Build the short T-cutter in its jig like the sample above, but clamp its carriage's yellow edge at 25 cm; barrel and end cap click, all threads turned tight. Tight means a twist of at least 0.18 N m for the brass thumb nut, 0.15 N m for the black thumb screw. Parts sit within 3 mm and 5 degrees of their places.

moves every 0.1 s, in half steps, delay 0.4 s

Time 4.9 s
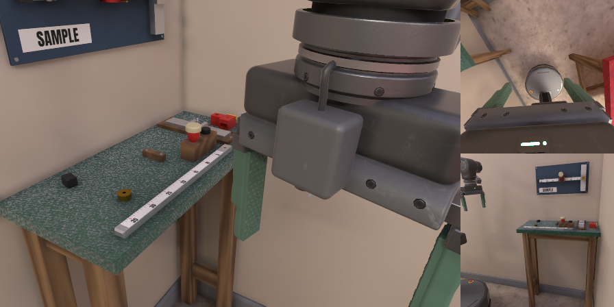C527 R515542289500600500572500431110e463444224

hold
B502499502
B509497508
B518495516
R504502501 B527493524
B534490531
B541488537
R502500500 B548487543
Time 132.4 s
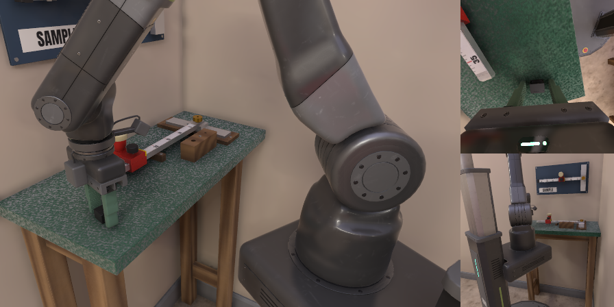C527 R447597372500600500573500432047e491459354

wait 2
R502494500
R500488502
R497484506500498500500
R492484511500494500500
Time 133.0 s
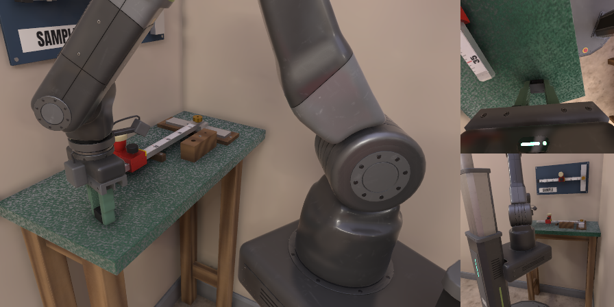C527 R447597372500600500573500432027e491459354

R482488528500486500500
R471492544500480500500
R462496551500476502500
R462498553500474502500
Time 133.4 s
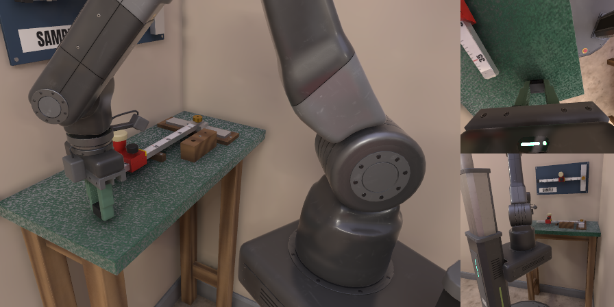C527 R446594373500600500574500433027e493458354

R471498542500478500500
R482498528500486500500
R492498511
R500498502502498500500
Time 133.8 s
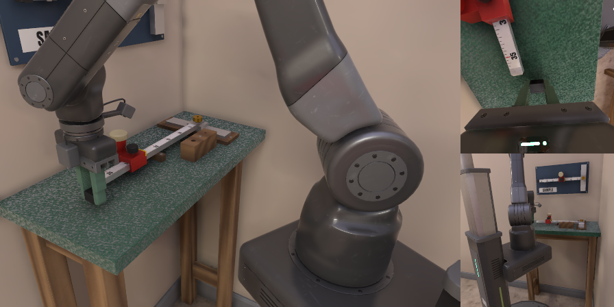C527 R439593382500600500584500446027e490459359

hold
hold
hold
R503500505
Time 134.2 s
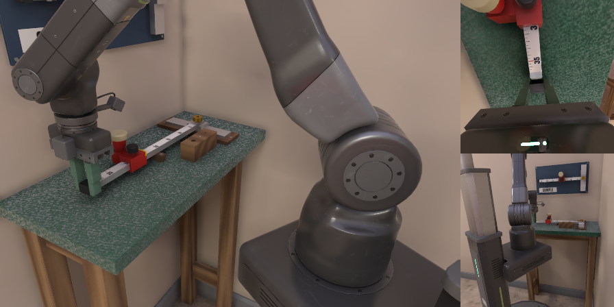C527 R435593387500600500588500453027e487462363

R505500509
R507498509
R507498509
R507498509
R507500509
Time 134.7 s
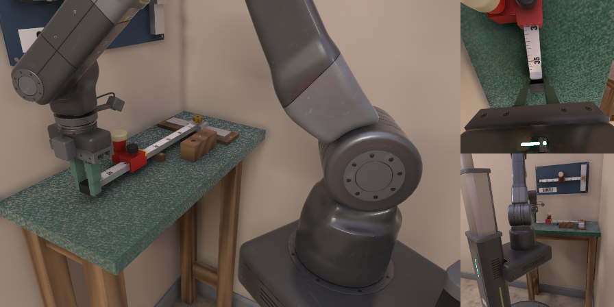C527 R435593387500600500589500454027e487462362

R509498509
R508498511
R508500511
R507500509
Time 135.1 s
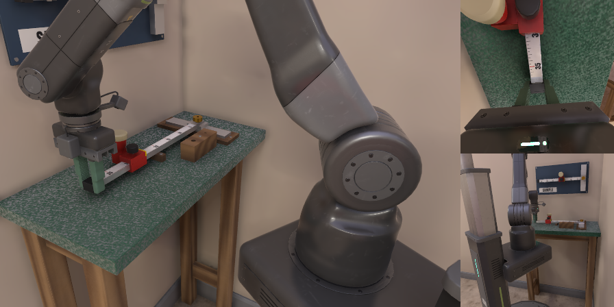C527 R436593390500600500589500454027e488462364

R507498509
R506498511
R508498511500500500500
R502498500
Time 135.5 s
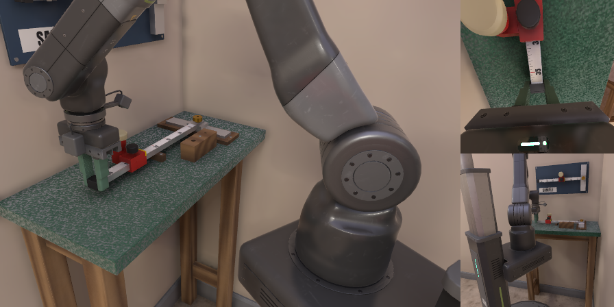C527 R437593392500600500589500454027e488462365

hold
hold
hold
hold
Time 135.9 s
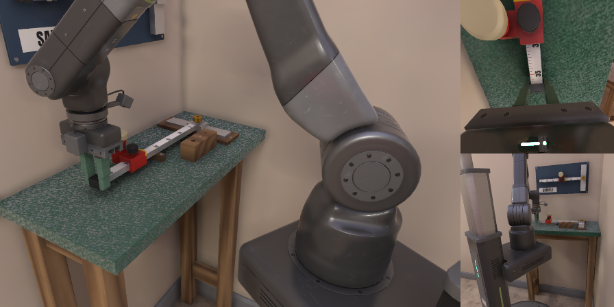C527 R438593392500600500589500454027e489461366

hold
R500498500
R500498498
R499498496
R499498494
R499498494
hold
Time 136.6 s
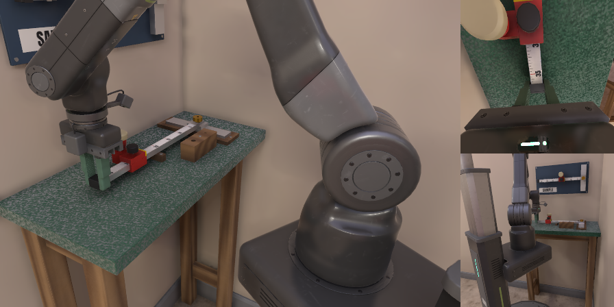C527 R438593392500600500589500454027e488461365

hold
R502498498500500500500
hold
hold
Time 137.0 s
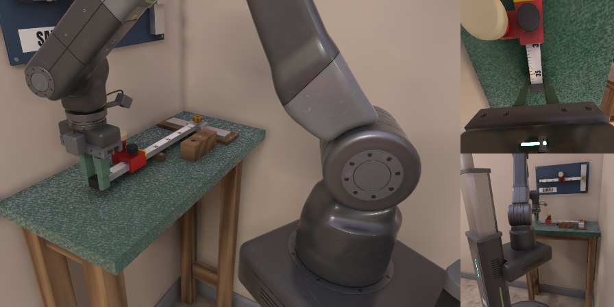C527 R438593392500600500589500454027e488462365

hold
R502498498
hold
hold
hold
R502498500
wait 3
R502498498500500500519
hold
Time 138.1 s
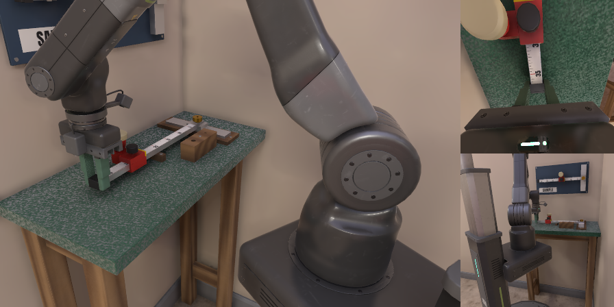C527 R438593392500600500589500454027e488461365

hold
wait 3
R500490498
R499476496500500502500
R499456496
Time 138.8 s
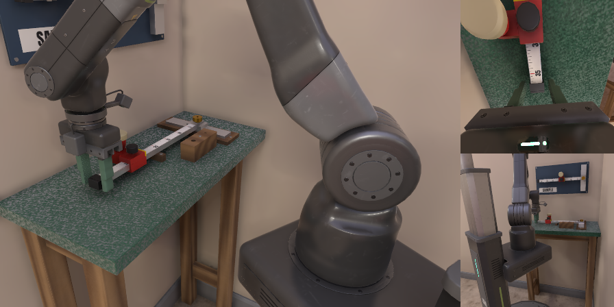C527 R438593392500600500589500454046e488461365

R507440495
R522426489
R537422481
R553432472
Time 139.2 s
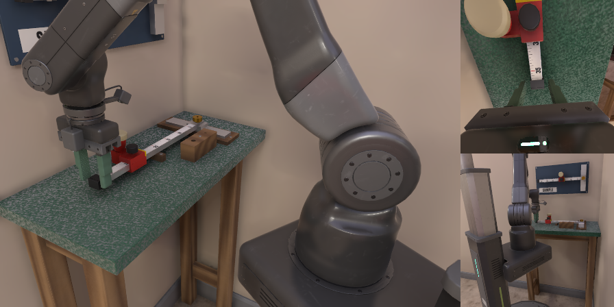C527 R437589391500600500589500454046e490460364

R561448469498500500500
R553466474
R537484483
R517496493
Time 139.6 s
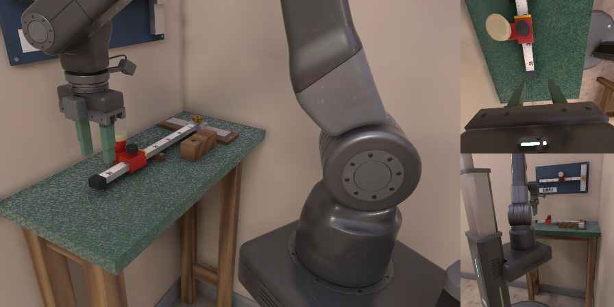C527 R443573388499600500589501454046e503453361

hold
R502500500
hold
R502498500
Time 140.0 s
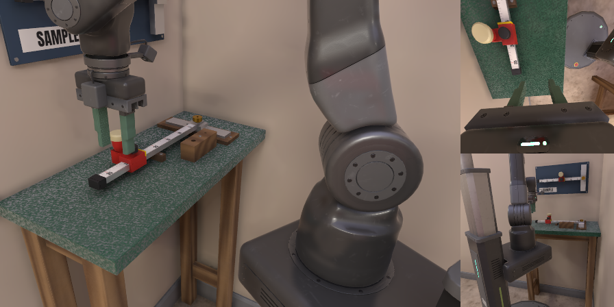C527 R453567383499600499589500454046e517447358

hold
hold
hold
hold
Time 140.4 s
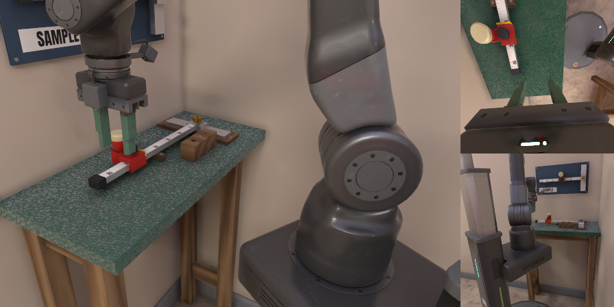C527 R453567383500600499589500454046e517447357

hold
hold
hold
hold
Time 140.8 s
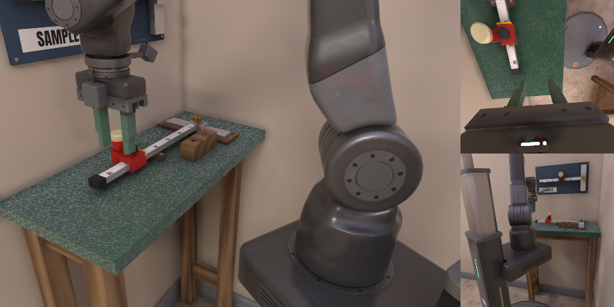C527 R453567383500600499589500454046e517447357

done
